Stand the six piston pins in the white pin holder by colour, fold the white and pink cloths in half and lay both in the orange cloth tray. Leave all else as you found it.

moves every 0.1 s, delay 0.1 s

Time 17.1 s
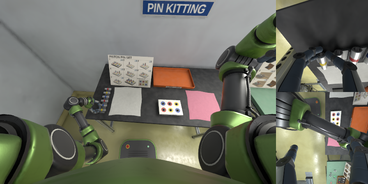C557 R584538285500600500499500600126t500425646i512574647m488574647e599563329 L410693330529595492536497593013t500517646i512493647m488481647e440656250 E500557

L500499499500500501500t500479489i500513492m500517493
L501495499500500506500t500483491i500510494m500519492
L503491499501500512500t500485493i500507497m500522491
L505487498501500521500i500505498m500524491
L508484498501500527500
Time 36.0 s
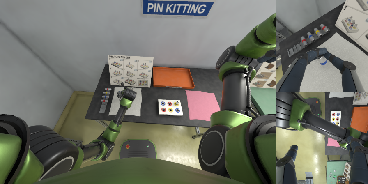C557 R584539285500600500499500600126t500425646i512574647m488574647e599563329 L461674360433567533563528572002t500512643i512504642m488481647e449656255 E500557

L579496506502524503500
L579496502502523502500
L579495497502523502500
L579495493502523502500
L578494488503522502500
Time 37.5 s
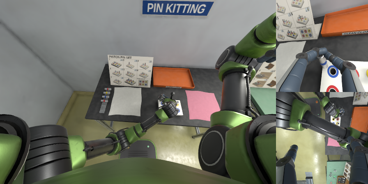C557 R584539285500600500499500600126t500425646i512574647m488574647e598563329 L552668348479555581594534501003t500512644i512504642m488481647e472650262 E500557

hold
Lt500486494m500523490
hold
hold
L499504497
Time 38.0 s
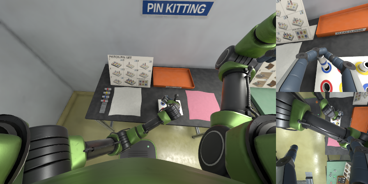C557 R584539285500600500499500600126t500425646i512574647m488574647e598563329 L556667345484554583594534497003t500512644i512504642m488481647e474650261 E500557

L499508496
L499512496
L499513498
L499512499
L499510499
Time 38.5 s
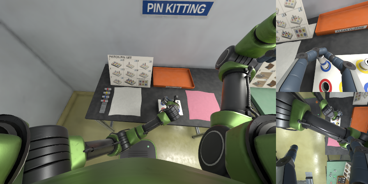C557 R584539285500600500499500600126t500425646i512574647m488574647e598563329 L556671345484554583594534497003t500512644i512504642m488481647e473650261 E500557

L498508500
L498505501501501500500
L498503502503501500500
L499502502505500500500
L499503498508500500500
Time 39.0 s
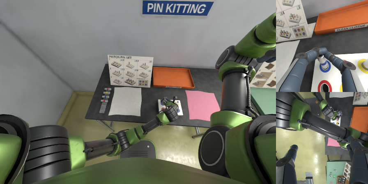C557 R584539285500600500499500600126t500425646i512574647m488574647e598563329 L556674345484552584594534497003t500512644i512504642m488481646e472651260 E500557

L500504493512500501500
L500506488516500501500
L501505485518500501500
L500504488514500501500
L500502492
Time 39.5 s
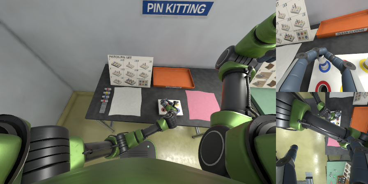C557 R584539285500600500499500600126t500425646i512574647m488574647e598563329 L557676343483536592594535504003t500512644i512504642m488481646e470652257 E500557

hold
hold
hold
hold
L498503499499500499500
L498506499499499498500
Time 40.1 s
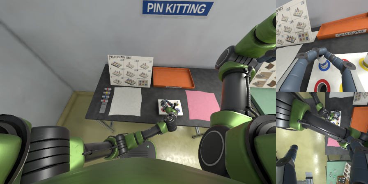C557 R584539285500600500499500600126t500425646i512574647m488574647e598563329 L557676342483532593593535505003t500512644i512504642m488481646e469652256 E500557

L498508499499499497500
L499508499499500498500t500490496i500504498m500518493
Lt500497499i500501499m500506498
L499503499t500501500i500499500m500499500
Lt500502500i500497500m500498500
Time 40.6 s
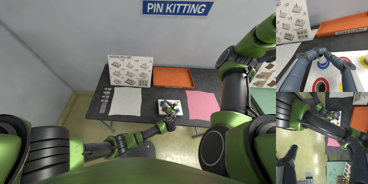C557 R584539285500600500499500600126t500425646i512574647m488574647e598563329 L556679342483534593594533505004t500513644i512504642m488481647e469652256 E500557

Lt500503500i500496500m500497500
Lt500504500i500495501m500496500
Lt500509501i500481504m500493500
L499499499t500507501i500480504
Li500483503m500498500
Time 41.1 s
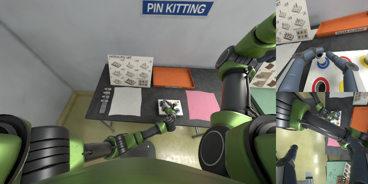C557 R584539285500600500499500600126t500425646i512574647m488574647e598563329 L556680342483534593594533505020t500520645i512492644m488474647e469652256 E500557

Li500490502m500502500
L499498499t500501500m500504500
L499492499t500501500
L496485500500499500500t500501500i500498500
L485480507497495498500
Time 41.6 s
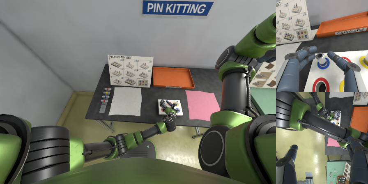C557 R584539285500600500499500600126t500425646i512574647m488574647e598563329 L556678342484534593594533505029t500523645i512478647m488476647e469652256 E500557

L470478515493489497500m500501500
L451483523487482494500
L435490528483477492500
L424495527480473489500
L418497523479471488500
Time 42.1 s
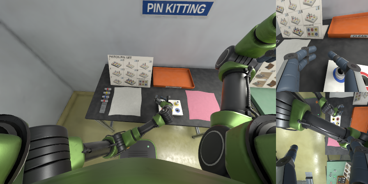C557 R584539285500600500499500600126t500425646i512574647m488574647e598563329 L540673349469548582594528519030t500524645i512477647m488477647e467653258 E500557

L415495516478471487500
L413494509476470486500
L412494503476471485500
L412494499475471484500
L411497498476473483500
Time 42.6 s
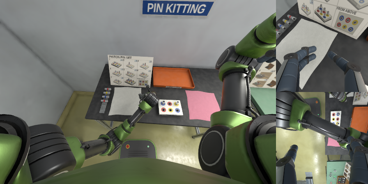C557 R584539285500600500499500600126t500425646i512574647m488574647e598563329 L506672354455577546585521548030t500524645i512477647m488477647e459654261 E500557

L411500498476474482500
L410505501478476482500
L411510504480478481500
L411514508483479480500
L412518509485480479500
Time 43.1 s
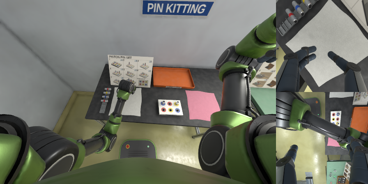C557 R584539285500600500499500600126t500425646i512574647m488574647e599563329 L474673353467594508572520566030t500524645i512477647m488477647e451654264 E500557

L411519508488480479500
L411518505492480478500
L410515500495480477500
L411512495497480476500
L417508490500481478500
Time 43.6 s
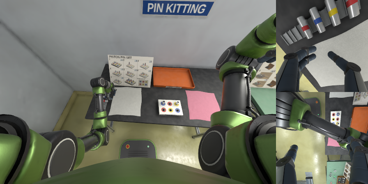C557 R584539285500600500499500600126t500425646i512574647m488574647e599563328 L436681355502599486554510583030t500524645i512477647m488477647e440654268 E500557

L427505488501483480500
L445502488502487486500
L462501491502491490500
L479500494
hold
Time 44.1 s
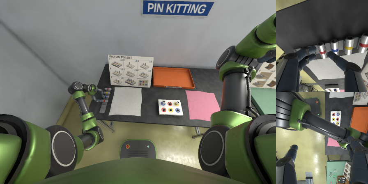C557 R584538285500600500499500600126t500425646i512574647m488574647e599563329 L413683352528596491538498592030t500524645i512477647m488477647e431653268 E500557

hold
hold
hold
L500508500
L500516501501499500500
L500522501
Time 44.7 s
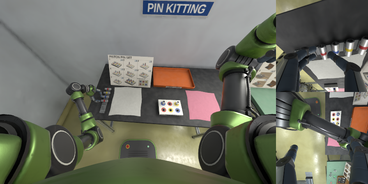C557 R584538285500600500499500600126t500425646i512574647m488574647e599563329 L411684352529595491537497593030t500524645i512477647m488477647e430653268 E500557

L500522500
L500518499
L500514499
hold
Lt500497501i500504500m500505500
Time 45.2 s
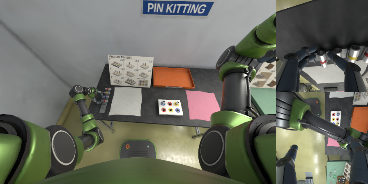C557 R584538285500600500499500600126t500425646i512574647m488574647e599563329 L411692352529595492536497593029t500523645i512477647m488477647e431653266 E500557

Lt500497501i500505500
Lt500497501i500505500m500505500
Lt500495500i500505500m500506500
Lt500495500i500505500m500501500
Lt500495500i500505500
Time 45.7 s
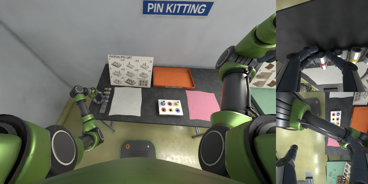C557 R584539285500600500499500600126t500425646i512574647m488574647e599563329 L411693352529595492536497593019t500517646i512482647m488482647e431654266 E500557

Lt500500499i500505500
Lt500501500i500505500
Li500505500
Li500505500
Li500505500
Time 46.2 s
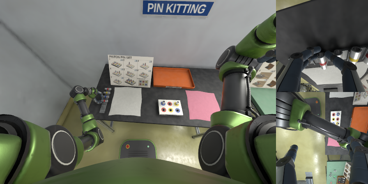C557 R584538285500600500499500600126t500425646i512574647m488574647e599563329 L411693352529595492536497593014t500516646i512489647m488481647e431653266 E500557

Lt500498499i500501499m500502499
Lt500491496i500505497m500508497
Lt500483493i500510495m500514495
L500499499500500501500t500480490i500513493m500518493
L501495499500500506500t500483492i500510495m500519493
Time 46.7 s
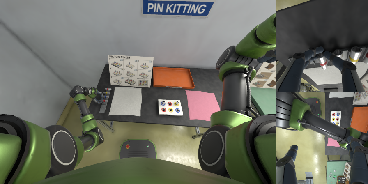C557 R584538285500600500499500600126t500425646i512574647m488574647e599563329 L411693352529595492536497593007t500513644i512497644m488481647e431654266 E500557

L503491499501500513500m500522492
L506487499501500521500t500486494
L509484498502500528500m500523491
L511483498502500532500i500504498
L513482498502500535500
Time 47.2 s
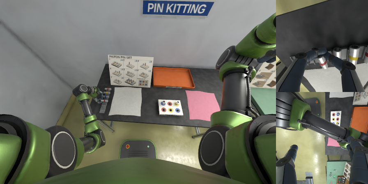C557 R584538285500600500499500600126t500425646i512574647m488574647e599563329 L412690352510599493536503593002t500510643i512503641m488480647e435655263 E500557

L515483498502500536500
L516482498503500537500
L516480498503500537500
L516477498503500535500
L515473498502500532500
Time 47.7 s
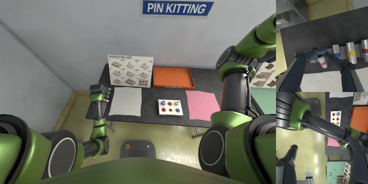C557 R584539285500600500499500600126t500425646i512574647m488574647e599563329 L416684352466594495532517593002t500511643i512503641m488480647e442656256 E500557

L514473498502500528500
L509480499501500519500
L505488499
L501495499
hold
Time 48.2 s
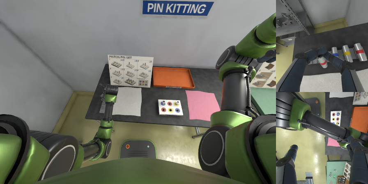C557 R584539285500600500499500600126t500425646i512574647m488574647e599563329 L421674352432574497523525594002t500511643i512503641m488480647e444656255 E500557

Lt500487494m500524490
hold
L502499501500501500500
L507499504500504500500
L518498510500508501500
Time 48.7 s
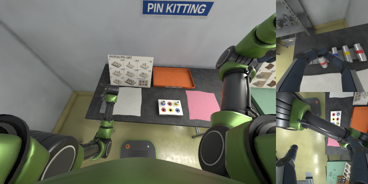C557 R584539285500600500499500600126t500425646i512574647m488574647e599563329 L422674352432573497524526594002t500511643i512503641m488480647e445656255 E500557

L532498517500514502500
L546497524500519502500
L558496528500523502500
L567495528500525502500
L572495526501526503500
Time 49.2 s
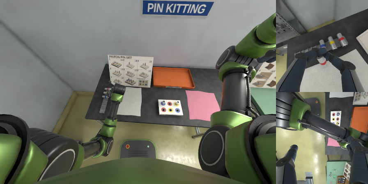C557 R584539285500600500499500600126t500425646i512574647m488574647e599563329 L438673361431571512543527586002t500511643i512503641m488480647e447656258 E500557

L575495522501527503500
L576494518501527503500t500488495
L577494514501526502500
L577494510502525502500
L578493506502525502500
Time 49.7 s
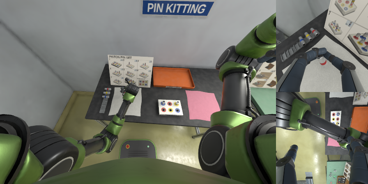C557 R584539285500600500499500600126t500425646i512574647m488574647e599563329 L468671370436567538570529566003t500511644i512503641m488480647e452654264 E500557

L578493502502525502500
L578492498502524502500
L577492494503524502500
L577492490503523502500
L577492486503523501500
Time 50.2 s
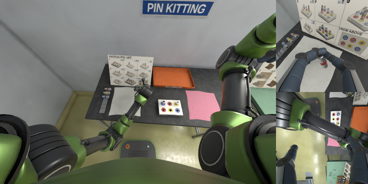C557 R584539285500600500499500600126t500425646i512574647m488574647e598563329 L500668371450564559586530540003t500511644i512503641m488481647e460653266 E500557

L576492482503523501500
L575491479503522501500m500524489
L574491475503522501500
L573490472503522501500
L571491469504522501500
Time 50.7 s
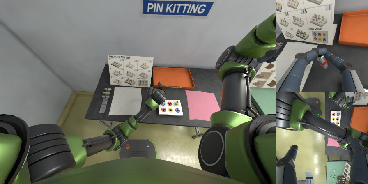C557 R584539285500600500499500600126t500425646i512574647m488574647e598563329 L531665364470560574594532513003t500511644i512503641m488481647e468651267 E500557

L570490466504521501500
L568490463504521501500
L566490460504520500500
L558495462503518500500
L547504466502515500500
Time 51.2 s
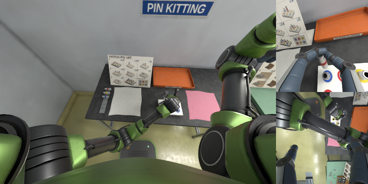C557 R584539285500600500499500600126t500425646i512574647m488574647e598563329 L560661351491555583594533488003t500512644i512503641m488481647e476649265 E500557

L533512475502511500500
L520517484
L509515491
L503509496500502499500
hold
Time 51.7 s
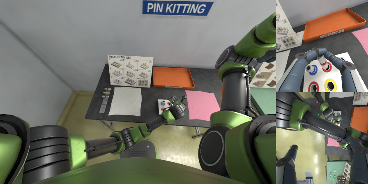C557 R584539285500600500499500600126t500425646i512574647m488574647e598563329 L572666343501553585591534478003t500512644i512503641m488481647e479648263 E500557

hold
hold
L499504499501500500500
L498510500502500500500
L498514500
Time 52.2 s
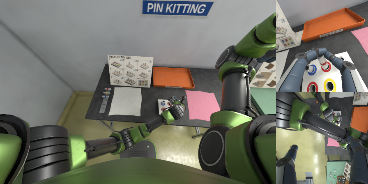C557 R584539285500600500499500600126t500425646i512574647m488574647e598563329 L572668343502553585591533477003t500512644i512503641m488481647e478648263 E500557

L498514500
L499512499
L499510499
L499508500
L499506501
